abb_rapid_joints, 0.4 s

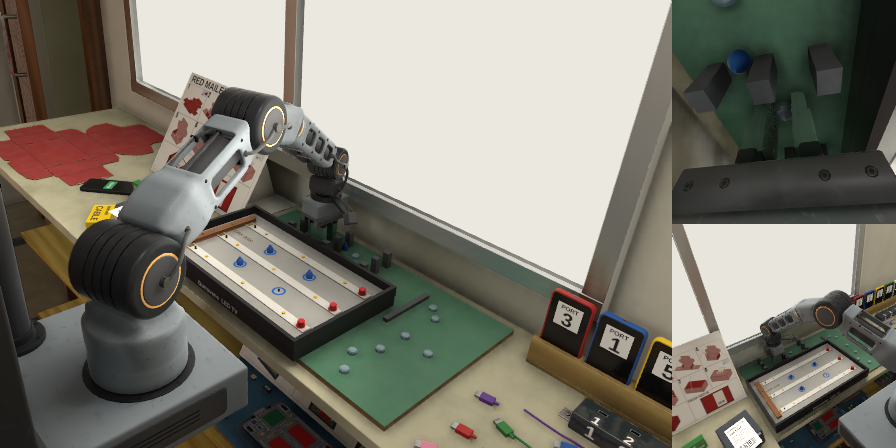R joints -19 59 67 0 54 109, 608 193 29, 0 0 -100, -100 -1 0, 17. Torso joints 538. Base. Camera -227 -667 698, 63 62 -47, 72 -69 6
MoveAbsJ [-19.5,58.7,66.9,-0.1,54.2,109.0], vmax, fine, tool0;
g_MoveTo 16.7;
Set_torso [537.9];
Set_base [0.0,0.0,0.0];

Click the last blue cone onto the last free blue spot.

MoveAbsJ [-20.1,58.8,67.6,-0.1,53.5,109.6], vmax, fine, tool0;
g_MoveTo 31.7;
Set_base [-0.1,0.0,0.0];
